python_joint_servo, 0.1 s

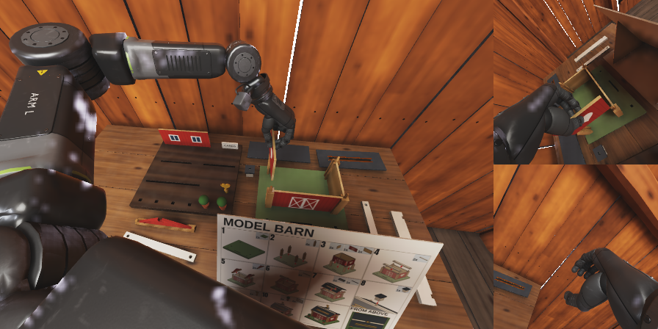R joints 79 93 -39 122 -94 61 -155, 410 -371 1290, 49 9 -86, 85 15 50, 40, tips 15 20 124, 21 74 125, 4 74 125, -12 75 122, -27 77 109. L joints 105 44 -103 104 112 -55 -22, 433 100 1050, -6 8 -100, -25 97 9, 1, tips 17 -41 124, 22 -57 123, 4 -55 121, -10 -40 66, -22 -39 60. Torso joints 340. Base. Head 22 51. Camera 68 27 1425, 57 24 -79, 38 -93 -1
right.servo_j([1.383, 1.618, -0.675, 2.123, -1.634, 1.064, -2.701])
right.gripper.move(0.040)
right.move_thumb(0.015, 0.020, 0.124)
right.move_index(0.021, 0.074, 0.125)
right.move_middle(0.004, 0.074, 0.125)
right.move_ring(-0.012, 0.075, 0.122)
right.move_little(-0.027, 0.077, 0.109)
left.servo_j([1.837, 0.765, -1.805, 1.809, 1.963, -0.960, -0.375])
left.gripper.move(0.001)
left.move_thumb(0.017, -0.041, 0.124)
left.move_index(0.022, -0.057, 0.123)
left.move_middle(0.004, -0.055, 0.121)
left.move_ring(-0.010, -0.040, 0.066)
left.move_little(-0.022, -0.039, 0.060)
torso.move(0.340)
base.move(0.000, 0.000, 0.000)
head.move(0.388, 0.895)

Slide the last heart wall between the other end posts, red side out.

right.servo_j([1.381, 1.620, -0.678, 2.126, -1.636, 1.059, -2.699])
right.move_index(0.021, 0.073, 0.125)
right.move_middle(0.004, 0.075, 0.125)
left.servo_j([1.811, 0.734, -1.792, 1.787, 1.968, -0.964, -0.413])
left.gripper.move(0.000)
left.move_thumb(0.018, -0.057, 0.118)
left.move_index(0.021, -0.050, 0.120)
left.move_middle(0.004, -0.049, 0.118)
left.move_ring(-0.010, -0.040, 0.067)
torso.move(0.341)
head.move(0.387, 0.893)
